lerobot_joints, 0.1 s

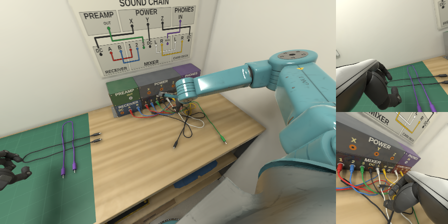R joints 101 62 -110 119 44 -81 120, 508 -341 74, 12 9 -99, 63 -78 0, 7, tips 15 31 124, 15 62 125, 6 44 74. L joints 31 54 -31 130 17 -69 78, 525 242 119, 38 -28 -88, -90 -32 -29, 12, tips 17 -28 107, 17 -66 108, 6 -44 74. Torso joints 272. Base. Head -33 45. Camera 150 -44 509, 59 -39 -71, -55 -84 0
{"right_j1.pos": 101.4, "right_j2.pos": 62.3, "right_j3.pos": -110.4, "right_j4.pos": 118.5, "right_j5.pos": 44.0, "right_j6.pos": -81.3, "right_j7.pos": 119.6, "right_grip.pos": 8, "right_thumb_x.pos": 15.2, "right_thumb_y.pos": 30.6, "right_thumb_z.pos": 124.5, "right_index_x.pos": 15.4, "right_index_y.pos": 61.8, "right_index_z.pos": 125.5, "right_middle_x.pos": 6.3, "right_middle_y.pos": 43.9, "right_middle_z.pos": 74.0, "left_j1.pos": 30.8, "left_j2.pos": 53.9, "left_j3.pos": -31.0, "left_j4.pos": 130.4, "left_j5.pos": 16.9, "left_j6.pos": -69.0, "left_j7.pos": 77.8, "left_grip.pos": 12, "left_thumb_x.pos": 17.5, "left_thumb_y.pos": -28.1, "left_thumb_z.pos": 106.7, "left_index_x.pos": 17.5, "left_index_y.pos": -66.2, "left_index_z.pos": 107.8, "left_middle_x.pos": 6.0, "left_middle_y.pos": -43.6, "left_middle_z.pos": 73.8, "t1.pos": 272.2, "forward.pos": 0.0, "left.pos": 0.0, "turn_left.pos": 0.0, "pan.pos": -33.1, "tilt.pos": 45.0}

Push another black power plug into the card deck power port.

{"right_j1.pos": 100.0, "right_j2.pos": 60.8, "right_j3.pos": -111.6, "right_j4.pos": 118.3, "right_j5.pos": 42.3, "right_j6.pos": -80.9, "right_j7.pos": 121.7, "right_grip.pos": 8, "right_thumb_x.pos": 15.0, "right_thumb_y.pos": 30.8, "right_thumb_z.pos": 124.1, "right_index_x.pos": 15.0, "right_index_y.pos": 62.7, "right_index_z.pos": 125.4, "right_middle_x.pos": 6.2, "right_middle_y.pos": 43.8, "right_middle_z.pos": 74.2, "left_j1.pos": 30.8, "left_j2.pos": 53.9, "left_j3.pos": -31.0, "left_j4.pos": 130.4, "left_j5.pos": 16.9, "left_j6.pos": -69.0, "left_j7.pos": 77.8, "left_grip.pos": 12, "left_thumb_x.pos": 16.7, "left_thumb_y.pos": -28.0, "left_thumb_z.pos": 106.7, "left_index_x.pos": 17.1, "left_index_y.pos": -66.4, "left_index_z.pos": 107.6, "left_middle_x.pos": 5.7, "left_middle_y.pos": -43.9, "left_middle_z.pos": 73.8, "t1.pos": 272.1, "forward.pos": 0.2, "left.pos": 0.0, "turn_left.pos": 0.0, "pan.pos": -33.2, "tilt.pos": 45.0}
